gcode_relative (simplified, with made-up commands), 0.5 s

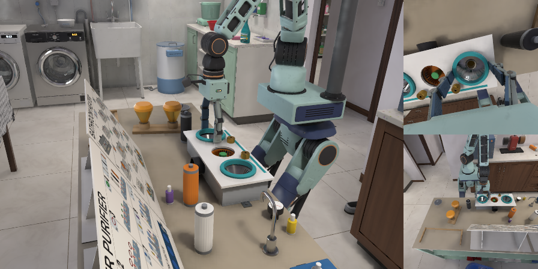R 394 151 910, 1 0 -100, 4 -100 0, 99. Base. Camera 753 1117 1361, -29 -86 -41, -95 31 2

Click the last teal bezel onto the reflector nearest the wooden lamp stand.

G91 G1 X-0.2 Y-0.1 Z-2.4 A-0.2 B0.0 C-0.1 S114.0
